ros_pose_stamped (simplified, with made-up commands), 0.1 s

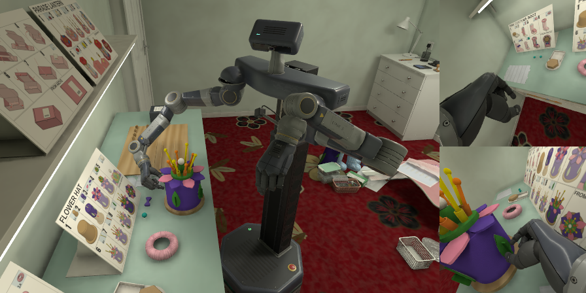R 482 -199 893, -50 71 -49, 81 58 1, 9, tips 15 30 124, 15 64 126, 6 44 74, -9 40 66, -22 40 59. L 429 360 1219, 0 0 -100, -97 -25 0, 6, tips 15 -31 124, 16 -62 125, 6 -43 74, -10 -40 66, -21 -39 59. Base. Camera 900 771 1730, -51 -68 -53, -80 61 0
right_pose: {position: {x: 0.4824, y: -0.1990, z: 0.8931}, orientation: {x: -0.393, y: -0.769, z: -0.236, w: 0.446}}
right_gripper: {position: 0.0091}
right_thumb: {thumb_x: 0.0146, thumb_y: 0.0298, thumb_z: 0.1245}
right_index: {index_x: 0.0150, index_y: 0.0641, index_z: 0.1259}
right_middle: {middle_x: 0.0065, middle_y: 0.0436, middle_z: 0.0742}
right_ring: {ring_x: -0.0094, ring_y: 0.0400, ring_z: 0.0660}
right_little: {little_x: -0.0216, little_y: 0.0395, little_z: 0.0593}
left_pose: {position: {x: 0.4295, y: 0.3600, z: 1.2192}, orientation: {x: -0.792, y: 0.611, z: 0.000, w: 0.002}}
left_gripper: {position: 0.0064}
left_thumb: {thumb_x: 0.0147, thumb_y: -0.0315, thumb_z: 0.1240}
left_index: {index_x: 0.0156, index_y: -0.0624, index_z: 0.1251}
left_middle: {middle_x: 0.0060, middle_y: -0.0435, middle_z: 0.0741}
left_ring: {ring_x: -0.0101, ring_y: -0.0403, ring_z: 0.0656}
left_little: {little_x: -0.0212, little_y: -0.0390, little_z: 0.0592}
base: {forward: 0.0000, left: 0.0000, turn_left: 0.000}

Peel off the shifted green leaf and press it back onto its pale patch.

right_pose: {position: {x: 0.4818, y: -0.1984, z: 0.8930}, orientation: {x: -0.392, y: -0.769, z: -0.236, w: 0.446}}
right_thumb: {thumb_x: 0.0154, thumb_y: 0.0302, thumb_z: 0.1244}
right_index: {index_x: 0.0147, index_y: 0.0640, index_z: 0.1259}
right_middle: {middle_x: 0.0064, middle_y: 0.0437, middle_z: 0.0737}
right_ring: {ring_x: -0.0095, ring_y: 0.0400, ring_z: 0.0661}
right_little: {little_x: -0.0213, little_y: 0.0396, little_z: 0.0587}
left_pose: {position: {x: 0.4293, y: 0.3596, z: 1.2194}, orientation: {x: -0.792, y: 0.611, z: 0.000, w: 0.002}}
left_gripper: {position: 0.0071}
left_thumb: {thumb_x: 0.0148, thumb_y: -0.0321, thumb_z: 0.1240}
left_index: {index_x: 0.0155, index_y: -0.0629, index_z: 0.1251}
left_middle: {middle_x: 0.0060, middle_y: -0.0432, middle_z: 0.0739}
left_ring: {ring_x: -0.0101, ring_y: -0.0403, ring_z: 0.0657}
left_little: {little_x: -0.0209, little_y: -0.0391, little_z: 0.0593}
base: {forward: -0.0001, left: 0.0000, turn_left: 0.000}
